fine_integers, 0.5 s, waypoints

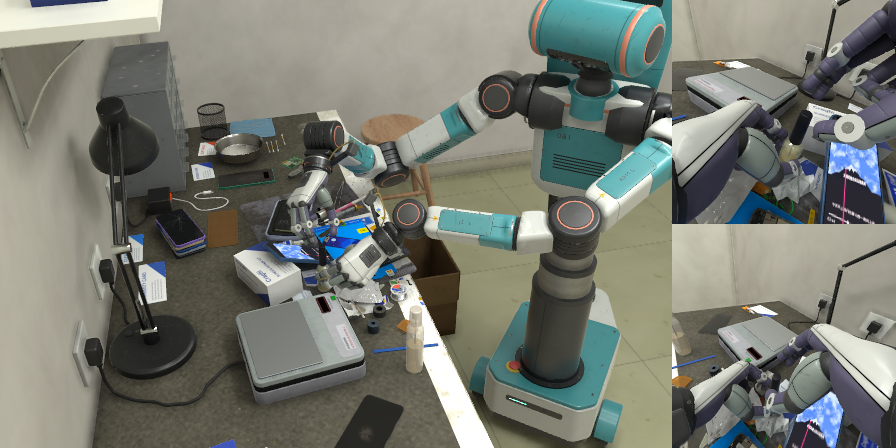R 545 -409 138, 23 46 -86, 96 -26 12, 46, tips 15 15 122, 23 76 123, 6 76 123, -9 31 79, -18 32 70. L 557 -396 45, 9 -76 -64, -99 -12 0, 24, tips 15 -24 123, 24 -63 123, 7 -63 123, -8 -29 67, -16 -31 59. Camera 1482 229 909, -70 -45 -55, -51 86 -5
54487,-40905,13757,-22167,-17613,-7070,4583,1504,1516,12217,2349,7560,12318,595,7639,12338,-874,3127,7854,-1819,3198,7009,55685,-39639,4473,18181,-16098,8479,2358,1518,-2401,12252,2375,-6268,12287,680,-6250,12280,-791,-2881,6695,-1647,-3066,5865

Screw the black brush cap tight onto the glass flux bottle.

55009,-40586,13680,-20612,-22139,-3391,3925,1510,1979,12202,2348,7192,12318,593,7231,12237,-880,3172,7736,-1801,3213,7059,55640,-39673,4465,18173,-16107,8479,863,1582,-3491,11950,2295,-5765,12202,652,-5837,12126,-813,-2886,6515,-1573,-3074,5954
